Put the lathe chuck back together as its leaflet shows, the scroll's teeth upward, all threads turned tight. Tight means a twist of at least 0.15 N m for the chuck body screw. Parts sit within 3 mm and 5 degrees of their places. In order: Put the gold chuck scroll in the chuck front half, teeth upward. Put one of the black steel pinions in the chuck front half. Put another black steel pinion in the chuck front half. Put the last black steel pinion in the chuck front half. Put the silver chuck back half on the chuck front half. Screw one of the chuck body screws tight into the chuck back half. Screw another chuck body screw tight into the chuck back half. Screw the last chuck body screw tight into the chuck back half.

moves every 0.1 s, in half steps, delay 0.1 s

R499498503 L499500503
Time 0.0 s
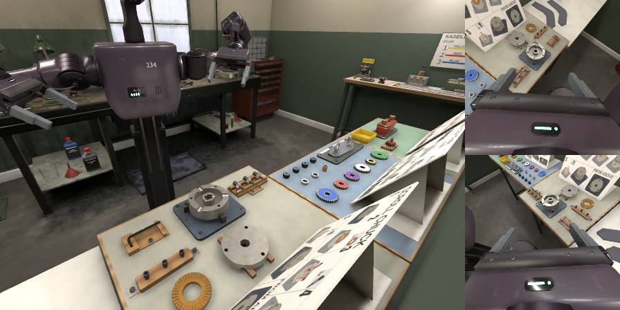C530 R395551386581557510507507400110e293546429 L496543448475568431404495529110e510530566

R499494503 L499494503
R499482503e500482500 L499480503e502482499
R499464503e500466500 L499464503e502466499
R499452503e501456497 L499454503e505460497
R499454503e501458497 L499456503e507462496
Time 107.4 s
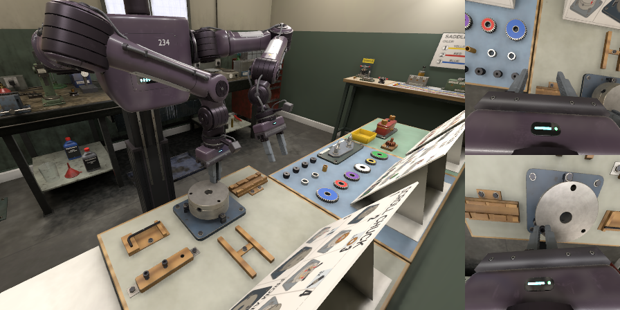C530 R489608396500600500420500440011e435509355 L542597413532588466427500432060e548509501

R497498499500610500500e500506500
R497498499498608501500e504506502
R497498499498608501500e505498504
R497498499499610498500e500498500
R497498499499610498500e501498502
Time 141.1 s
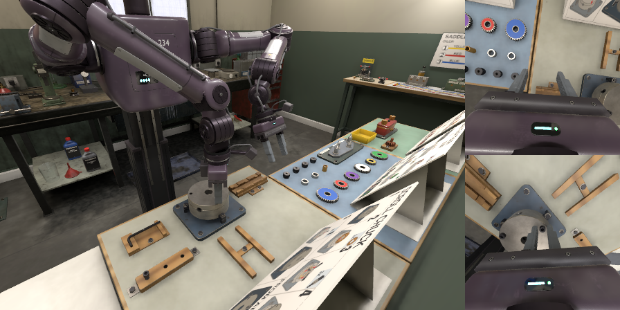C530 R493608373500600500515500401019e434493357 L542597413532588466427500432060e548510501

R497500499500390500500e503504501
R497498499500416500481
R497498499500460500500
hold
R497498502
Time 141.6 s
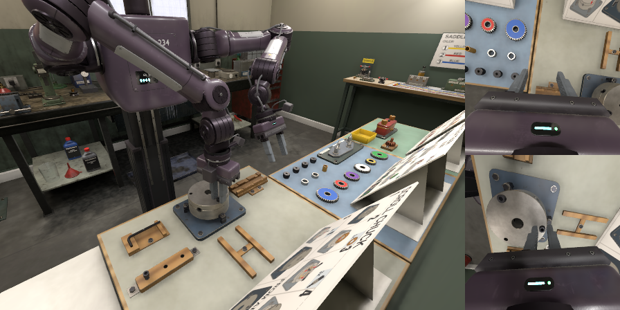C530 R493608373500600500582500443011e434492358 L542597413532588466427500432060e548510501

hold
hold
R498498501502526499500
R498498501502570499500
R498498501499600498500
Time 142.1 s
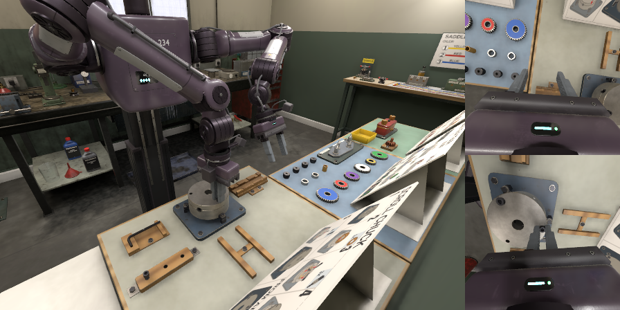C530 R493608373500600500565500424011e433494357 L542597413532588466427500432060e548510501

R498498501499608498500
R498498501502610499500
R498498501502610499500
R498498501500608500500
R498498501500608500500
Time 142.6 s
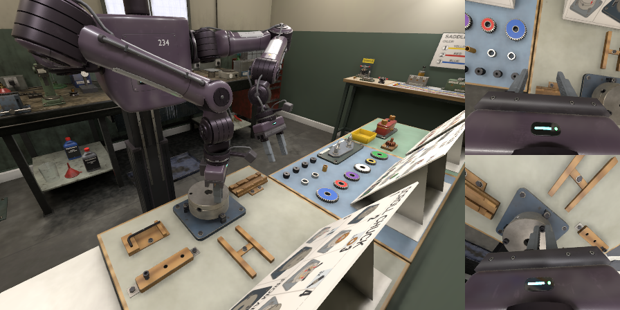C530 R493608373500600500468500405011e430504351 L542597413532588466427500432060e548510501

R498498501499610498500
R497498499499610498500
R497498499502608499500e493526493
R497498499502610499500e500506500
R497498499500610500500e504502502
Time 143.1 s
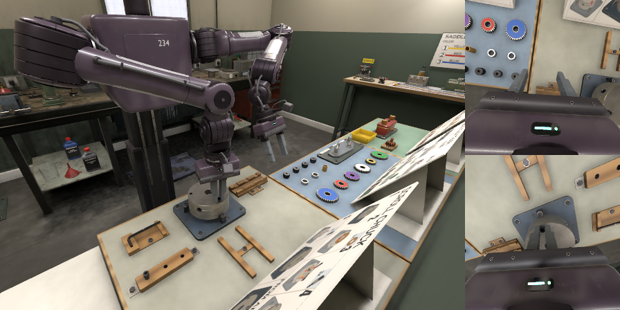C530 R493608373500600500402500481011e428511349 L542597413532588466427500432060e548510501

R497498499500610500500e504500502
R497498499500610500500e504504502
R497498499500608500500e505498504
R497498499500608500500e505496504
R497498499500610500500e504502502
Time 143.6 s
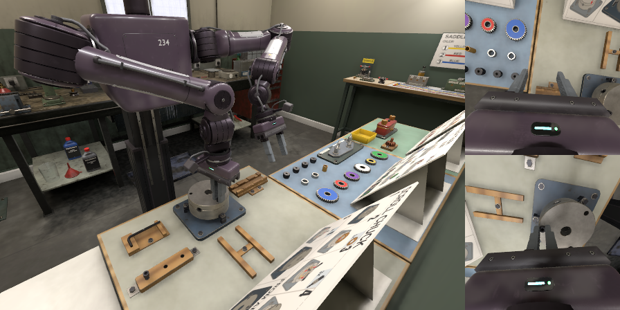C530 R493608373500600500434500575011e428510349 L542597413532588466427500432060e548510501

R496498501500610500500e504502502
R496498501500610500500e500504500
R496498501500584500500
R496498501500540500500
hold
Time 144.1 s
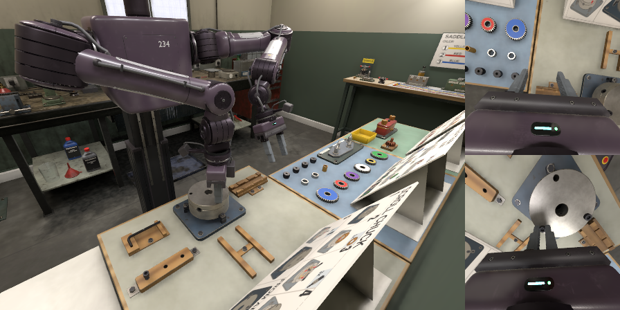C530 R493608373500600500507500600011e428512349 L542597413532588466427500432060e548510501

hold
R496498501500500500510
R496498501500500500508
hold
hold
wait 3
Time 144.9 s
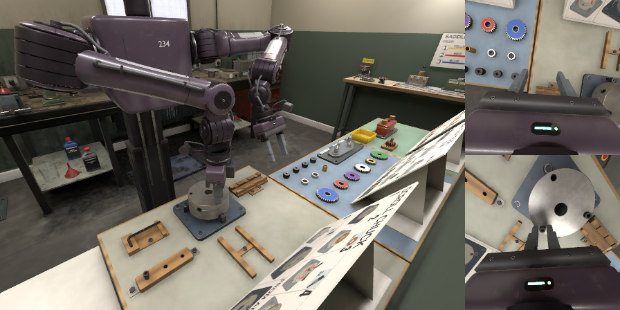C530 R492608373500600500509500600019e428512349 L542597413532588466427500432060e548510501

hold
R498498501500492500500
R498498501500454500500e505484504
R498498501500412500500
R496500501500394500500
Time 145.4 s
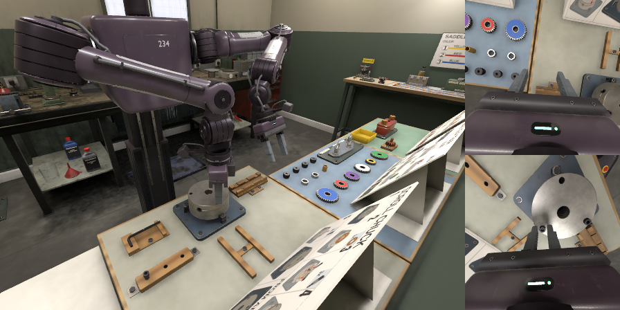C530 R493608373500600500474500597019e429509350 L542597413532588466427500432060e548510501

R496500501500390500500e509468511
R498498501500390500500
R498498501499392498500
R496498501500392500500e510466515
R497498499500390500500
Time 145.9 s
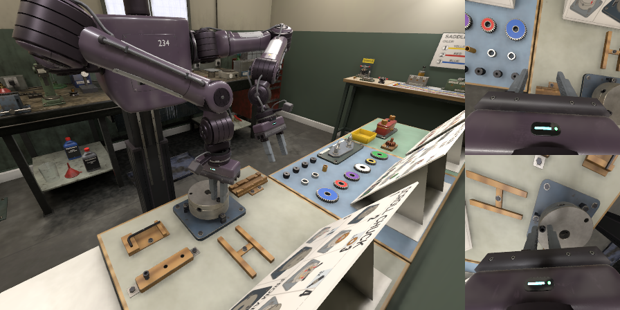C530 R493608373500600500407500536019e431503352 L542597413532588466427500432060e548510501

R497498499500390500500
R496498501500390500500
R497498499499392498500
R498498501499392498500e509484513
R496498501500390500500e505500504
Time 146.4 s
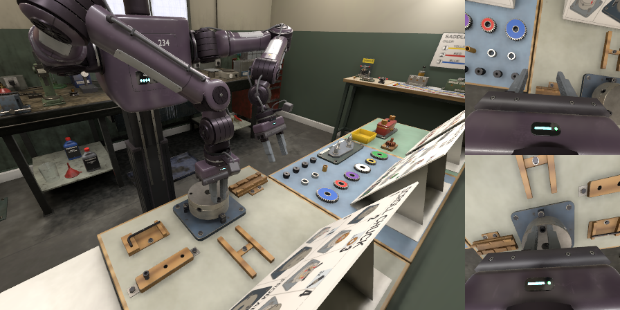C530 R493608373500600499429500430019e434493357 L542597413532588466427500432060e548510501

R496498501500390500500
R497500499500392500500e506500506
R498498501500392500500e502508499
R498498501500390500500e501508497
R496498501500390500500e503502501
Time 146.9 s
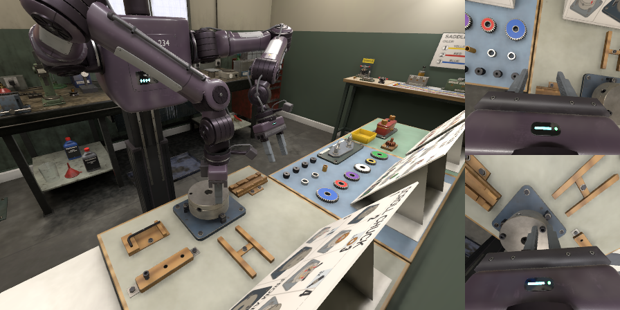C530 R493608373500600500526500403019e434493358 L542597413532588466427500432060e548510501

R496498501500390500500e503502501
R496498501500398500481e505500504
R497500499500438500500
R498500501500478500500
R498498501
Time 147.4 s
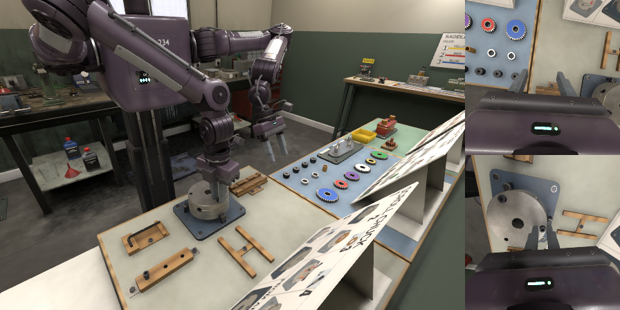C530 R493608373500600500582500443011e434492358 L542597413532588466427500432060e548510501

hold
hold
R498498501499508498500
R498498501499548498500
R498498501502588499500
R498498501502606499500
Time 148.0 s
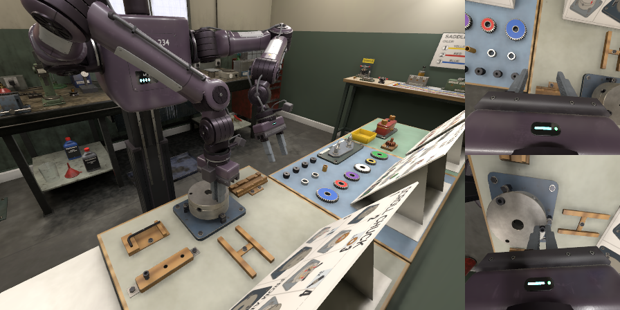C530 R493608373500600499566500424011e433495356 L542597413532588466427500432060e548510501

R498498501502610499500
R498498501500610500500
R498498501500610500500
R498498501499610498500
R498498501499610498500
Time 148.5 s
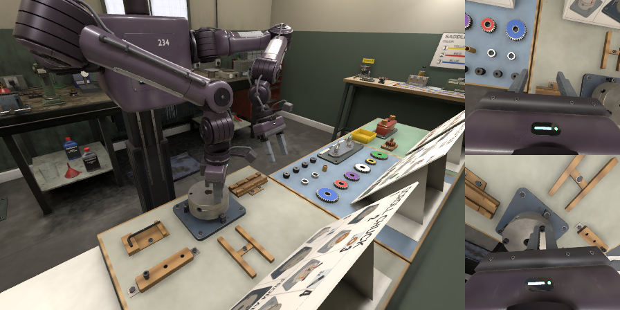C530 R493608373500600500478500402011e431503352 L542597413532588466427500432060e548510501

R498498501501610497500e496528493
R498498501502608499500
R497498499502608499500e498522497
R497498499500610500500e499508498
R497498499500610500500e499508498
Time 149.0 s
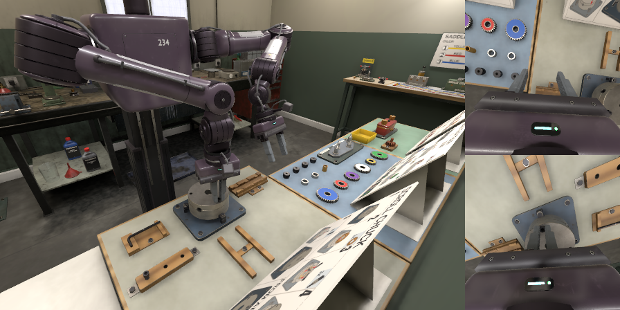C530 R493608373500600500402500480011e428511349 L542597413532588466427500432060e548509501

R497498499500610500500e500502500
R497498499500610500500e505494504
R497498499500610500500e504502502
R497498499500608500500e504502502
R497498499500604500500e504502502
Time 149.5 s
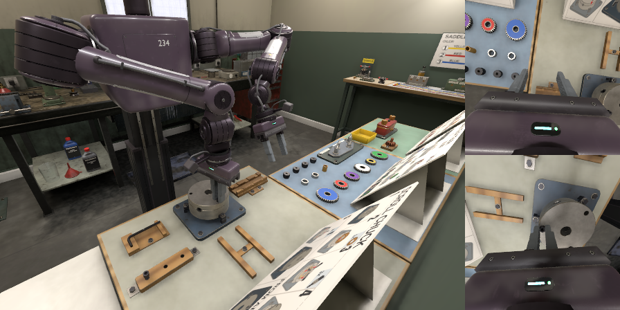C530 R493608373500600500434500575011e428511349 L542597413532588466427500432060e548510501

R497498499500578500500
R496498501500552500500e500496500
R496498501500540500500e506486506
R496498501500534500500
R497498499500522500500
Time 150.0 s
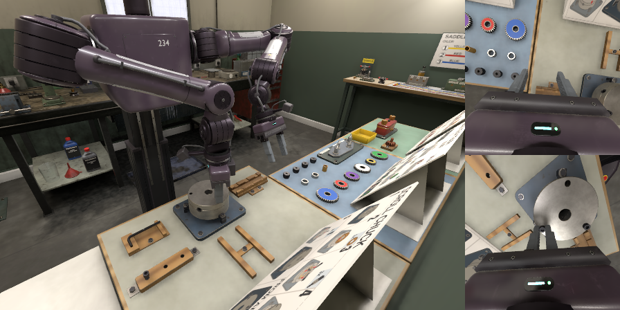C530 R493608373500600500485500599011e429510349 L542597413532588466427500432060e548510501

hold
hold
R497498499499500498510
hold
hold
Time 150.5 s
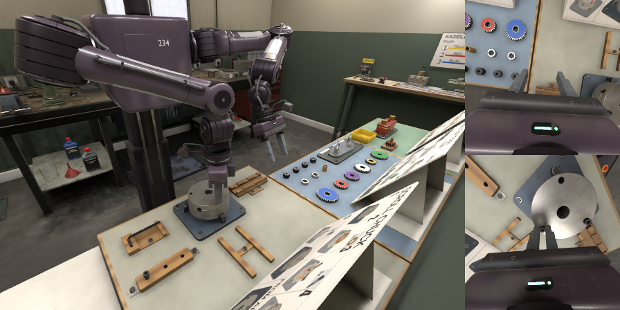C530 R493608373501600500494500600011e428510349 L542597413532588466427500432060e548510501

hold
hold
hold
hold
hold
R497490502
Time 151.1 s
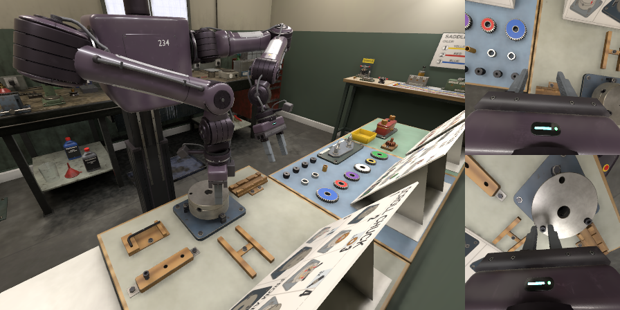C530 R493608373501600500494500600021e428510349 L542597413532588466427500432060e548510501

R496480501500498500507
R489472491500488500500
R477470477500474500500
R459476457500452500500
R446486440500430500500e451468480
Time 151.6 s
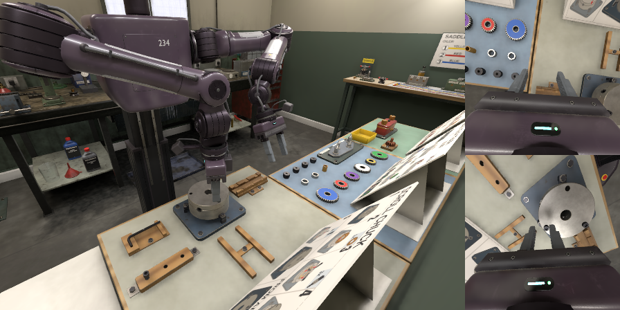C530 R488602368500600500473500596028e422505346 L542597413532588466427500432060e548510501

R437494427500414500500e441466480
R429498420500406500500e435468481
R427498416500402500500
R428500418498400501500
R431506421498402501500
